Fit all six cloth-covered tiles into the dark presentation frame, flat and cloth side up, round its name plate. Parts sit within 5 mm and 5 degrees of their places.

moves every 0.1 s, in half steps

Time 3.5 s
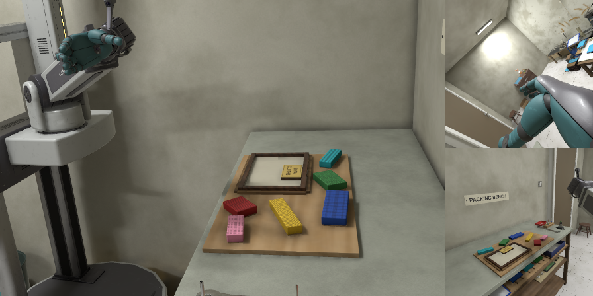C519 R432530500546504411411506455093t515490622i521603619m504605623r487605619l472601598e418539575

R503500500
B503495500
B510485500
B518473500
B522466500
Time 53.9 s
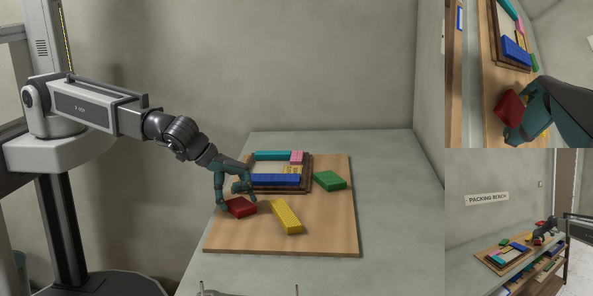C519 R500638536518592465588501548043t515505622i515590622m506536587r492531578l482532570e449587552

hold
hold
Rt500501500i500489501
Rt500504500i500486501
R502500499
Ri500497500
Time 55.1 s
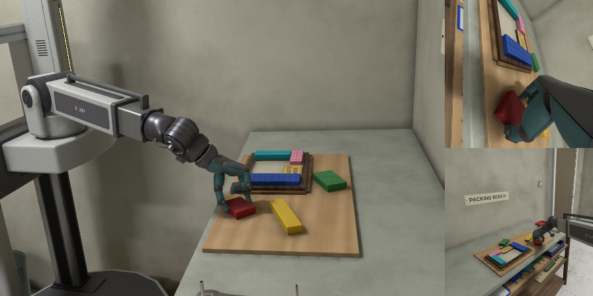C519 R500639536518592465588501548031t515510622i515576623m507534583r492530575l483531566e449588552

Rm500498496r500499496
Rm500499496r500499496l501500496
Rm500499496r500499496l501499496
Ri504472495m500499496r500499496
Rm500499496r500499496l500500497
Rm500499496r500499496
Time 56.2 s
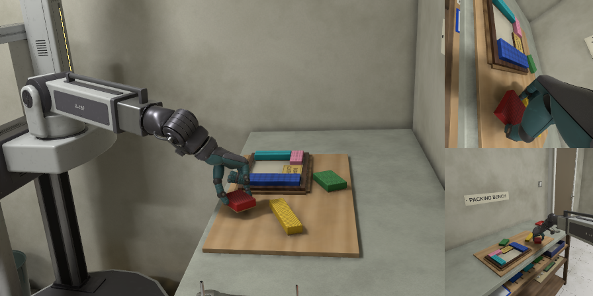C519 R500632536518592465588501548028t515511623i515577623m507532572r492528565l483531557e449582553

R520444546502484496500
R531466573505474493500
R538484591506466492500
R540496597508464494500
R542502596508466494500
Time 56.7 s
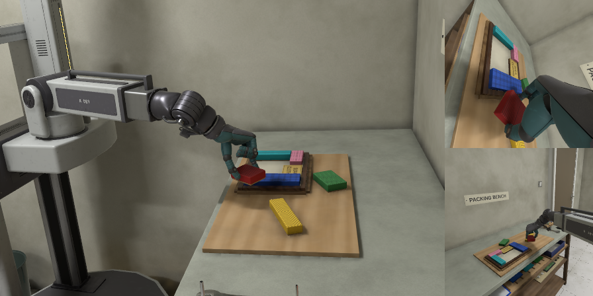C519 R508623555530592474574495567029t515511623i515577623m507533570r492529564l483531557e454576561

R542502596508466494500
R542502596509464492500
R542502596510464494500
R542502596509464495500
R543502597509464495500
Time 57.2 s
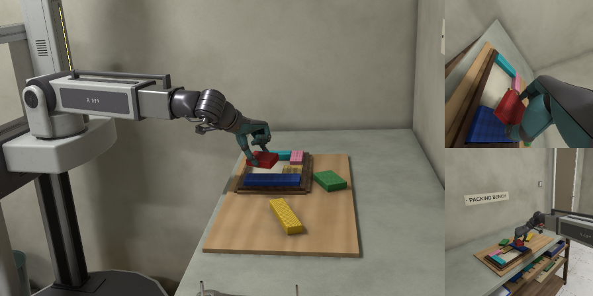C519 R519623581540591491550487585029t515511623i515577623m507533570r492529564l483531557e465579571

R543502597512464495500
R542502596512466495500
R540504587510468497500
R535508575509472498500
R526516552506480498500
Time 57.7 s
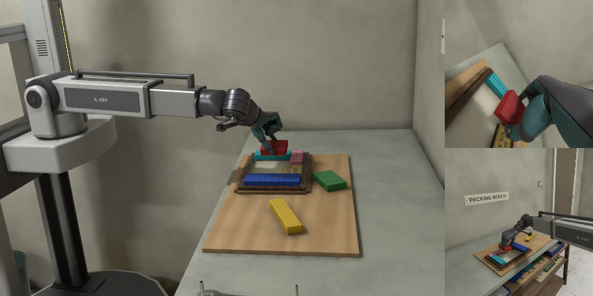C519 R529624605543590510524479595029t515511623i515577623m507533570r492529564l483531557e481582581

R515522530504488499500
R506518510
hold
hold
hold
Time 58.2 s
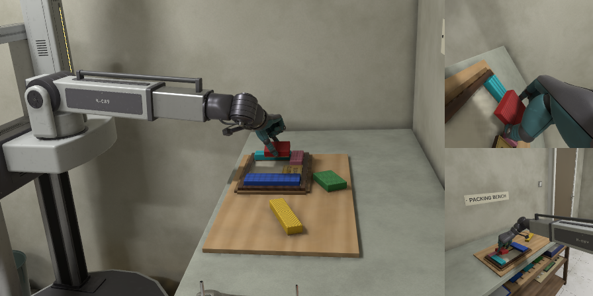C519 R531627609542590514519477595029t515511623i515577623m507533570r492529564l483531557e484585582

R500508497503502500500
R499518496
R500524497503502500500
R500526497
R500528497
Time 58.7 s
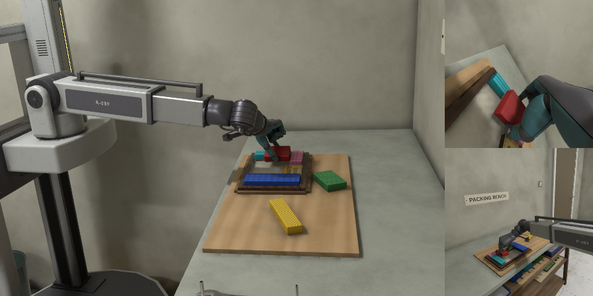C519 R531632609542589515520475595029t515511623i515577623m507533570r492529564l483531557e484589582

R500524497
R502516499
hold
hold
hold
Rt501512499i501486499
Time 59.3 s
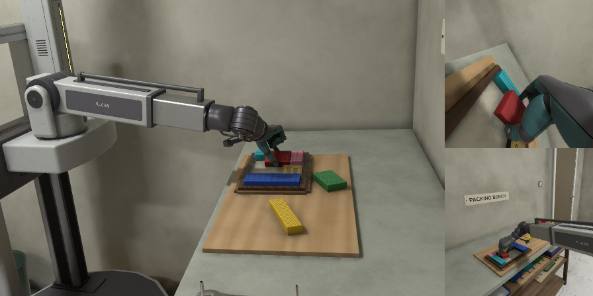C519 R531635609542589515520475595029t515511623i515577623m507533570r492529564l483531557e484592582

Rt501500500i500499500r500500501
Rt500499500i500501500r500500501
Rr500500499
Rt499499500i500501500r500500499
hold
